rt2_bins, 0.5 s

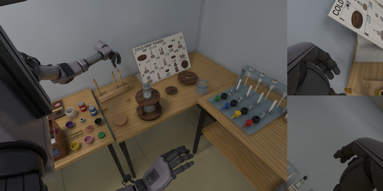R 399 -185 339, 87 -8 -49, 50 20 84, 96, tips 15 -12 123, 26 105 124, 5 106 125, -16 106 122, -40 102 103. L 496 712 228, 0 0 -100, -77 -64 0, 37, tips 15 -21 125, 23 -73 125, 5 -72 125, -11 -40 66, -27 -38 59. Base. Camera 218 -385 925, 28 67 -69, 88 -47 -10

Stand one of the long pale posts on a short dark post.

0 128 128 128 128 128 128 0 128 128 128 128 128 128 128 128 128 128 128 128 128 128 128 128 128 95 128 128 128 181 128 124 128 128 130 129 128 132 128 128 128 128 128 128 128 128 128 128
